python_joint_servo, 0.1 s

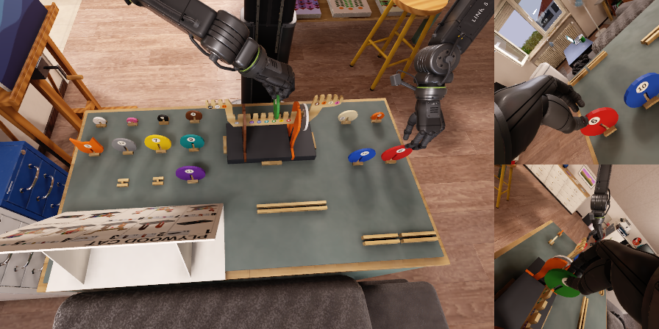R joints 76 31 -93 89 111 -47 -53, 491 3 226, 1 12 -99, -11 99 11, 1, tips 13 31 104, 20 46 105, 6 45 105, -8 36 47, -18 35 43. L joints 79 63 -121 95 14 -31 94, 539 361 117, 12 1 -99, -99 -8 -12, 15, tips 13 -25 105, 20 -53 105, 6 -53 105, -8 -33 55, -18 -33 50. Torso joints 910. Base. Camera 931 -64 710, -46 0 -89, -3 100 1
right.servo_j([1.326, 0.545, -1.626, 1.560, 1.932, -0.812, -0.924])
right.gripper.move(0.001)
right.move_thumb(0.013, 0.031, 0.104)
right.move_index(0.020, 0.046, 0.105)
right.move_middle(0.006, 0.045, 0.105)
right.move_ring(-0.008, 0.036, 0.047)
right.move_little(-0.018, 0.035, 0.043)
left.servo_j([1.375, 1.102, -2.109, 1.657, 0.251, -0.541, 1.641])
left.gripper.move(0.015)
left.move_thumb(0.013, -0.025, 0.105)
left.move_index(0.020, -0.053, 0.105)
left.move_middle(0.006, -0.053, 0.105)
left.move_ring(-0.008, -0.033, 0.055)
left.move_little(-0.018, -0.033, 0.050)
torso.move(0.910)
base.move(0.000, 0.000, 0.000)

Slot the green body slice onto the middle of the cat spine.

right.servo_j([1.327, 0.540, -1.651, 1.550, 1.946, -0.790, -0.941])
right.gripper.move(0.000)
right.move_thumb(0.015, 0.044, 0.099)
right.move_index(0.019, 0.040, 0.103)
right.move_middle(0.005, 0.037, 0.102)
right.move_ring(-0.008, 0.037, 0.046)
left.servo_j([1.370, 1.100, -2.107, 1.653, 0.247, -0.540, 1.645])
left.move_ring(-0.009, -0.033, 0.054)
left.move_little(-0.018, -0.033, 0.049)
torso.move(0.911)
